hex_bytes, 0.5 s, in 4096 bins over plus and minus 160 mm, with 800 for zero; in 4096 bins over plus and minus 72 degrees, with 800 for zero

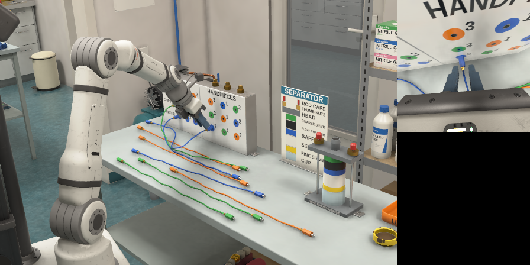R -23 639 1678, 45 83 34, 59 0 -81, 19. Base. Camera 722, -2 37 93, 100 6 0

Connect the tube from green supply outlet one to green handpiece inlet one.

7C8D097776277CBAC1D2D800800800
